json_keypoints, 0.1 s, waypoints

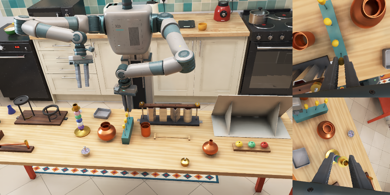R 532 -199 319, 42 4 -91, 77 -54 33, 39. L 496 30 126, 0 1 -100, -15 -99 -1, 15. Base. Camera 1675 326 1049, -81 -12 -57, -11 99 -6
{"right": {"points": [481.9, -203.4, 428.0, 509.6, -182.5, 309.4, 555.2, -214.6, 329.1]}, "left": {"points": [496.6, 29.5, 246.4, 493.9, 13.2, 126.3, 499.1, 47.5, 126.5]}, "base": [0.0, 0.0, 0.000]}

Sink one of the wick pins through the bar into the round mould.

{"right": {"points": [482.4, -204.1, 428.4, 509.6, -183.0, 309.6, 555.2, -215.1, 329.1]}, "left": {"points": [496.2, 30.2, 247.4, 494.9, 20.8, 127.3, 497.7, 40.8, 127.5]}, "base": [0.0, 0.8, 0.000]}
